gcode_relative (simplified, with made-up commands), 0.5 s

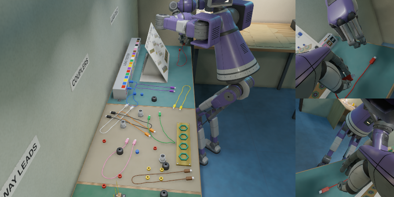R 469 -125 144, -1 1 -100, -98 20 1, 22, tips 15 28 124, 24 65 126, 6 66 125, -10 40 66. L 374 -54 123, 0 0 -100, -96 -26 0, 8, tips 15 -35 124, 24 -58 125, 7 -58 125, -10 -42 56. Base. Camera -745 1409 966, 58 -55 -60, -69 -72 -1

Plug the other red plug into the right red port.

T1 G91 G1 X0.0 Y0.6 Z-49.8 A-0.1 B0.1 C34.0 S22.2
T2 G91 G1 X0.0 Y0.0 Z0.0 A0.0 B0.0 C0.0 S0.0
